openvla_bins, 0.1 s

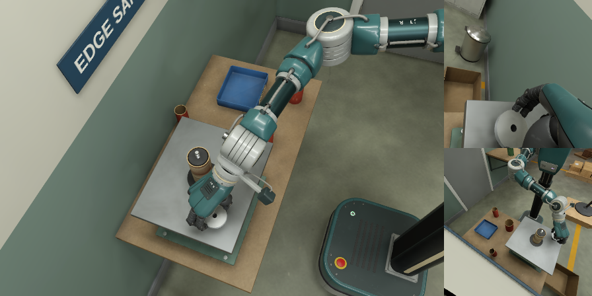R -20 159 847, 8 48 87, -82 53 -22, 52, tips 14 11 124, 24 78 125, 6 78 125, -10 41 56, -22 41 51. Base. Camera 1758, -8 -49 -87

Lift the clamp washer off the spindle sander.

128 127 127 128 128 128 156 128 125 128 128 131 128 128 131 128 128 128 129 128 128 129 128 128 128
